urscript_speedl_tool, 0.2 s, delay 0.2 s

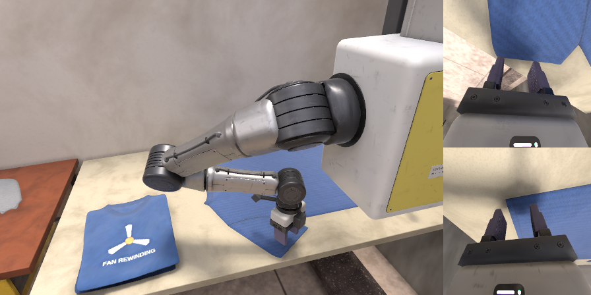R 590 628 799, 0 100 -1, -98 0 -22, 46. L 154 629 594, 0 100 0, 73 0 68, 46. Base. Camera 688, -3 49 87, 100 6 0

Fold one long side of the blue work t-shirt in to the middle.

speedl(in_tool([0.008, 0.018, 0.049, 0.00, 0.00, 0.00]), a=5) # right
rq_move(130) # right
speedl(in_tool([-0.013, 0.004, 0.045, 0.00, 0.00, -0.09]), a=5) # left
rq_move(131) # left
set_base([0.000, 0.000, 0.00])
